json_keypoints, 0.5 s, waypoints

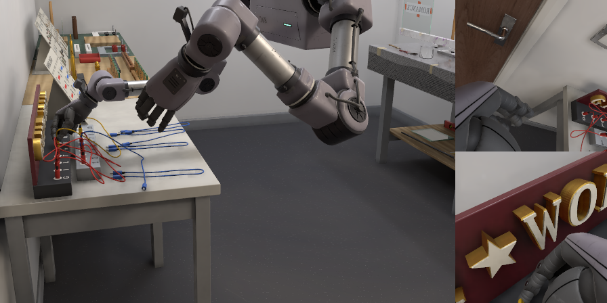R 591 -458 79, 50 47 -73, 47 -85 -23, 0, tips 14 39 123, 21 53 124, 5 44 71, -11 40 63, -27 37 57. L 498 250 369, -33 -83 -46, -84 3 55, 96, tips 15 12 123, 26 -105 124, 5 -106 125, -16 -106 122, -40 -102 103. Base. Camera 905 1316 648, -43 -84 -34, -89 46 0
{"right": {"points": [530.6, -514.6, 166.3, 585.8, -449.5, 81.4, 595.3, -466.5, 76.8], "thumb": [14.0, 39.2, 123.0], "index": [21.0, 53.4, 124.1], "middle": [5.0, 43.8, 71.3], "ring": [-11.4, 40.1, 62.8], "little": [-27.1, 37.5, 56.6]}, "left": {"points": [536.9, 349.1, 423.8, 449.3, 251.3, 400.6, 546.3, 248.4, 336.9], "thumb": [15.0, 12.0, 123.1], "index": [25.9, -105.4, 124.4], "middle": [5.0, -106.2, 125.3], "ring": [-16.1, -106.3, 121.7], "little": [-39.7, -102.1, 103.2]}, "base": [0.0, 0.0, 0.000]}

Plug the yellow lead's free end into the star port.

{"right": {"points": [525.0, -513.7, 148.2, 578.9, -448.4, 62.5, 588.5, -465.3, 58.0], "thumb": [16.8, 54.3, 117.8], "index": [20.0, 39.4, 118.5], "middle": [5.0, 43.9, 65.3], "ring": [-11.4, 40.7, 57.6], "little": [-27.1, 38.5, 52.6]}, "left": {"points": [536.2, 349.1, 424.0, 448.9, 251.3, 400.0, 546.2, 248.7, 336.8]}, "base": [-0.2, -0.5, -0.001]}
